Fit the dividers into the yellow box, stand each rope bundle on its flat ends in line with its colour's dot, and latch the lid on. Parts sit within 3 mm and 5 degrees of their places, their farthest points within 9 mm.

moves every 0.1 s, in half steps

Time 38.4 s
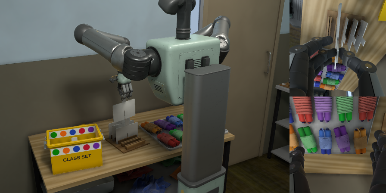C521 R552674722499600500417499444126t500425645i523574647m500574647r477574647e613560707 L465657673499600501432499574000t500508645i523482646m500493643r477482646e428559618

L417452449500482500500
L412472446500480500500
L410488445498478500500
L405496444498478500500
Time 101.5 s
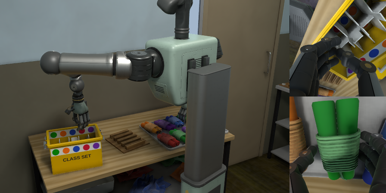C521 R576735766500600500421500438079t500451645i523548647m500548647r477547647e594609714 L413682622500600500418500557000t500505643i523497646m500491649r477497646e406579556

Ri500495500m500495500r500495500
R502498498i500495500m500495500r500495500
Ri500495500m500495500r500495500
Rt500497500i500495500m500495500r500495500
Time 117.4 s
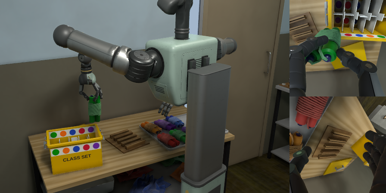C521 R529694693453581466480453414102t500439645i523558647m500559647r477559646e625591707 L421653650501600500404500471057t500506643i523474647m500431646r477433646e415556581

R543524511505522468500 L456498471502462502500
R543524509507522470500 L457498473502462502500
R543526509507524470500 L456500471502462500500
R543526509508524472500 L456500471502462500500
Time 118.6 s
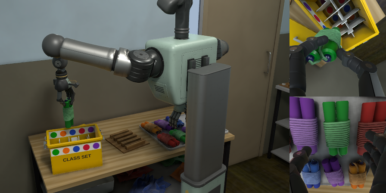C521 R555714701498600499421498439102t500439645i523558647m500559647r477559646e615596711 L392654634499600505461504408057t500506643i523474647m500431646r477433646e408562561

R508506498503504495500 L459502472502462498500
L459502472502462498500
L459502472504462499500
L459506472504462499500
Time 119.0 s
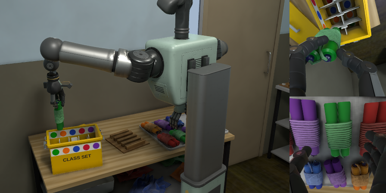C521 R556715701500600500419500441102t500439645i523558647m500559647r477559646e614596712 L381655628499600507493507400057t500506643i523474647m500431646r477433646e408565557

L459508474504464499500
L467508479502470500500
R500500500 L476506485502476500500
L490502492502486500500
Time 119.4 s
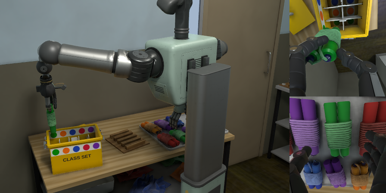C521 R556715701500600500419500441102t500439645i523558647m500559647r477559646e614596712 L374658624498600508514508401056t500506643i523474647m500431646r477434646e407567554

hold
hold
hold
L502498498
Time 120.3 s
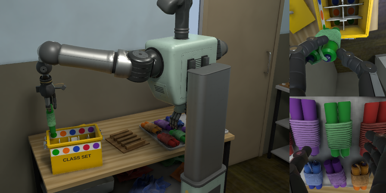C521 R556715701500600500419500441102t500439645i523558647m500559647r477559646e614596712 L375658624498600508515508401056t500506643i523474647m500431646r477434646e407568554

L503496497
hold
Rt500503500i500499499m500499499r500498500 L502498498
R500504498500502500500t500506500i500496499m500496499r500494500 L505506497
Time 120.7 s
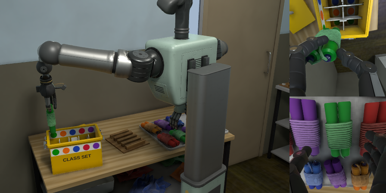C521 R556715701500600500419500441101t500439645i523558647m500558647r477559646e614596712 L375658624498600508515508401056t500506643i523474647m500431646r477434646e407568554

R498514498i500496500m500492500 L507516496e500500508
R495528497i500494500m500494500r500494500 L507536496498500502500
R495538495500502500500i500494500m500494500r500495500 L508554498
R497544495t500502500i500495500r500496500 L507572496
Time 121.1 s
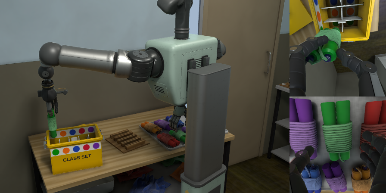C521 R555721700500600500419500442089t500444645i523552646m500551646r477552646e610600712 L376666624497600507515507401056t500506643i523474647m500431646r477434646e407570555

R497544497t500503500 L503576495502502502500
R499540496t500504500 L501578494
R502536498t500501500 L501578494505500503500
R502532498t500504500i500497500m500497500r500497500 L503574495
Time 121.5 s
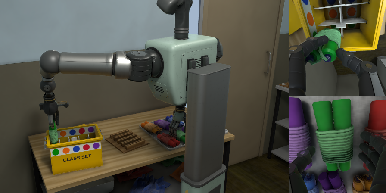C521 R555731700501600500418500442085t500447645i523549646m500549646r477550646e606605712 L376684623497600508514509401056t500506643i523474647m500431646r477434646e406579556

R502526498t500501500i500499500m500500501r500499500 L503568495504500501500e501532512
R502518500t500502500 L502556498e498524519
R502512500t500501500i500501500m500501500e488504503 L502546498
R502506500 L502536498
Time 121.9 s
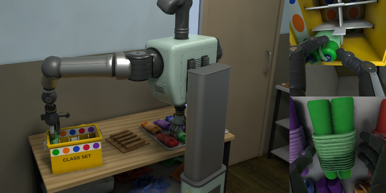C521 R555735700500600500418500442082t500448645i523548646m500549647r477548646e604607712 L376697623496599510514510402056t500506643i523474647m500431646r477433646e406585558

R502502500r500501500 L502528500498500500500
L502518500
L503510497
L502502498
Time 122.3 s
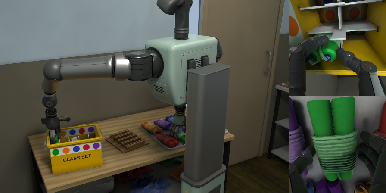C521 R555736700500600500418500442082t500449645i523548646m500549646r477549646e604607712 L376702623496600509514510401056t500506643i523474647m500431646r477433646e406588561

hold
hold
hold
hold
Rt500504500i500496500m500496500r500496500 L503502497
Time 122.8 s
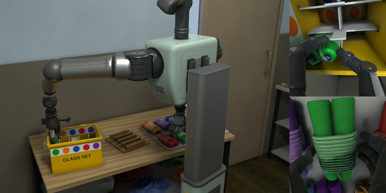C521 R555736700500600500418500442082t500449645i523548646m500549646r477549646e604607712 L376702623496600509514510401056t500506643i523474647m500431646r477433646e406588561

Rt500506500i500495500m500495500r500494500 L504506499500502500500
Ri500495500m500495500 L504510499
Ri500495500m500495500r500495500 L502512500498502500500
Ri500495500m500495500r500495500 L502510500
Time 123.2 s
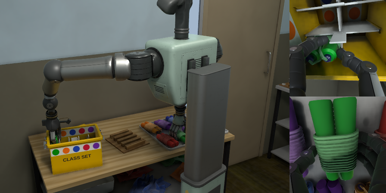C521 R555736700500600500418500442072t500453645i523543646m500543646r477543646e604607712 L376705623496600508513509401056t500506643i523474647m500431646r477433646e406589562

Rt500497500i500495500m500495500r500499500 L502506498
Rt500500501i500499500m500499500 L502502498
Rt500513500i500495500m500495500r500495500
Rt500526497i500490499m500490499r500488499
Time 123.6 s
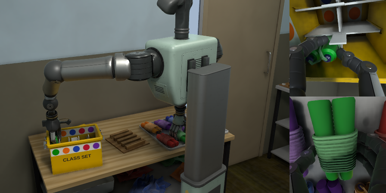C521 R555736700500600500418500442070t500454645i523541647m500541646r477542646e604607712 L376706623496600508513509401056t500505643i523474647m500431646r477433646e407590563

Rt500534493i500485498m500485498r500483498
R500498498t500531493i500484498m500484498 Lt500507502m500499500r500498500
R500498498t500532493i500481498m500481498r500480498 Lm500500501r500499501
Ri500481497r500480497 Lt500507501m500501501
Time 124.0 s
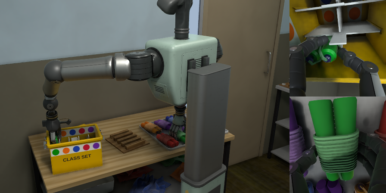C521 R555736700500600500418500442067t500456645i523541647m500541646r477541646e604607712 L376706623496600508513509401062t500510644i523474647m500430646r477431647e407590563

Lt500506501r500500501
Lt500502500m500501501
Lr500500499
Lt500499500r500498499
Lm500501500r500498498
Lm500500499
Lt500499500m500498499
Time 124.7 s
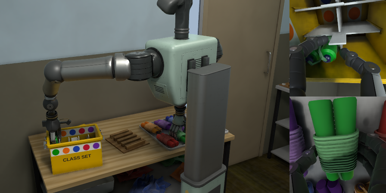C521 R555736700500600500418500442067t500456645i523541646m500541647r477541646e604607712 L376706623496600508513509401065t500512644i523474647m500430646r477431646e407590563

Lm500498499r500499500
Lm500499499r500500501
Lm500501500r500501501
Lr500502501
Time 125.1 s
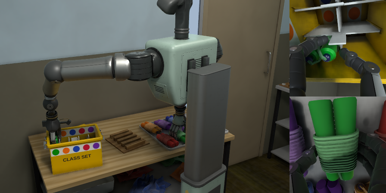C521 R555736700500600500418500442067t500456645i523541646m500541647r477541646e604607712 L376706623496600508513509401066t500512644i523474647m500428645r477431646e407590563

Lr500502501
R502494498 Lr500503501
R502484498 L502494498
R500466498500500502500 L502486500r500502500
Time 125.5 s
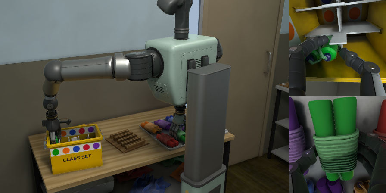C521 R554734700500600500418500442067t500456645i523541646m500541647r477541646e605607712 L376705623496600508513509401065t500512644i523474647m500429646r477433647e407590563

R496446499499498504500 L502476500r500500499
R487434495495490507500 L502460498r500499499
R474434492491482514500 L502444498
R460442488488478519500 L502436500500506500500r500499500
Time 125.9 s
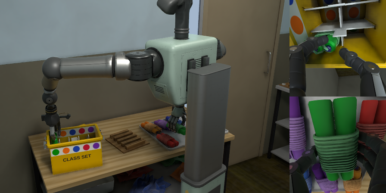C521 R550720699492600495425491435067t500456645i523541646m500541647r477541646e611600712 L376696624496600509512509401065t500512644i523474647m500429646r477432646e406586560

R451450484486474522500 L504436501500514500500t500501500m500500501e499464494
R443456484487474525500 L507438503498522502500m500501501e500458498
R441460483488474527500 L510440506497532503500t500501501r500499501e501462506
R441462483490474527500 L514446509496536501500m500500501
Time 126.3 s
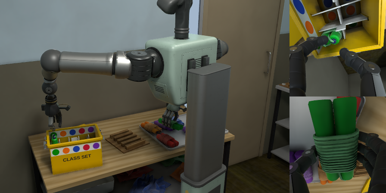C521 R537711695476596483442472423067t500456645i523541646m500541647r477541646e614596711 L378683625497600508493508401065t500513645i523474647m500430646r477431647e406577558

R439462483492474526500 L520448514496538501500
R438464481492474528500e487492507 L524450517497538503500
R438464481493476530500e487498505 L529452518497540503500
R438464481493476530500e487500505 L531454518496540501500
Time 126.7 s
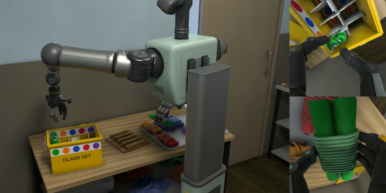C521 R523703691461587472466457416067t500456645i523541646m500541647r477541646e613595712 L383672629497600506464505407066t500513645i523474647m500429647r477431647e407571560

R438466481494476530500 L532456522498538500500
R438468481497478531500 L534460523498538500500
R436468482497480533500 L536462525496538501500
R438468481497480533500 L536464525497538503500
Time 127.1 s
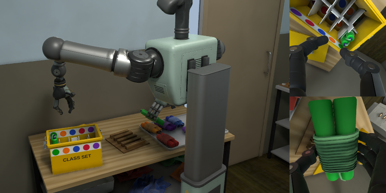C521 R508696687447575462491450414067t500456645i523541646m500541647r477541646e610597713 L390664634498600505439502421066t500513645i523474647m500429647r477431647e408565563

R438468481499480533500 L539466528498538500500
R436470482499482533500 L539468528498538500500e511472530
R436470480500482535500 L539470528498538500500
R436470480502482534500 L539470528498538500500
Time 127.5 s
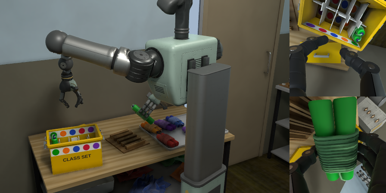C521 R494689683436561453517451414067t500456645i523541646m500541647r477541646e605600714 L398658641499600504419501442066t500513645i523474647m500429647r477431647e410560569

R436470480502484536500 L541470528498538500500
R434470480502486536500 L542472530498538500500
R438472479504488536500e459526501 L541476528498538500500
R435470478504490538500e455526500 L542474530498538500500
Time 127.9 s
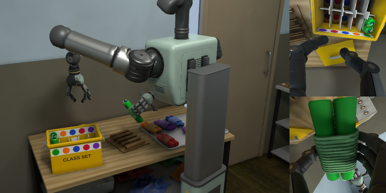C521 R479683679427543447538461416067t500456645i523541646m500541647r477541646e597605714 L407652647499600502405500468066t500513645i523474647m500429647r477431647e413555575

R435472478504490536500 L544474529498538498500
R434472480504492536500 L544476529498538498500
R436474480504492538500 L542480530500538500500
R435474476506494538500 L544480531500538500500
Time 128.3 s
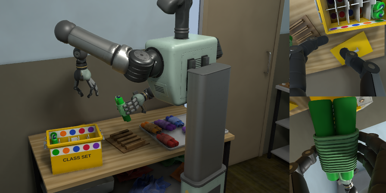C521 R465677675422523442553477418067t500456645i523541646m500541647r477541646e588612713 L415647655500600501400500497066t500513645i523474647m500429647r477431647e416551582

R435474476506496538500 L544480529498538498500
R435474476504496538500 L544480529498538498500
R439478477506498536500 L544482529500538498500e527482539
R450482480505500530500 L546482531500538498500
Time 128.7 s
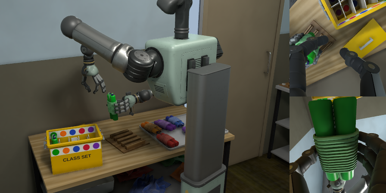C521 R451671670419504441559496419067t500456645i523541646m500541647r477541646e577622709 L425644662502600499403502526066t500513645i523474647m500429647r477431647e422547590

R470488486502500518500 L546484531500540500500
R488492492502500508500 L546486531500538500500
R495496497 L546486533500538498500
L544490531500538498500
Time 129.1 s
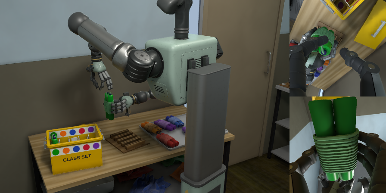C521 R448670669419500441559500419067t500456645i523541646m500541647r477541646e573625707 L434641669502600498415503553066t500513645i523474647m500429647r477431647e428544598

R502498498 L544496529500538498500
L536502523500532498500
L524502515500522498500
L514502507502512500500
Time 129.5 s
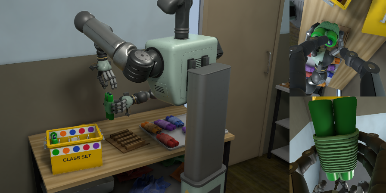C521 R448670669419500441559500419067t500456645i523541646m500541647r477541646e573625707 L441641674503600497428504569066t500513645i523474647m500429647r477431647e433544605

L508500500502504500500
hold
hold
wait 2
Lt500505500i500495500m500498499r500499499
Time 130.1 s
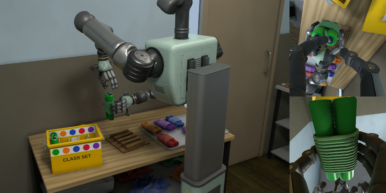C521 R448670669419500441559500419067t500456645i523541646m500541647r477541646e573625707 L441641674503600497429504570066t500513645i523474647m500429647r477431647e433544605

Li500493501r500507502
Li500493501
Li500493501m500500499r500507502
Li500493501r500507502
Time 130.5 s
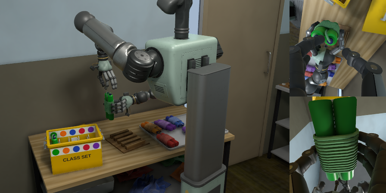C521 R448670669419500441559500419067t500456645i523541646m500541647r477541646e573625707 L441641674503600497429504570072t500517645i523467648m500427646r477437649e433544605

Li500493501m500501500r500507502
Li500493500m500502500r500507501
Li500493500m500503500r500507501
Li500493500r500507501
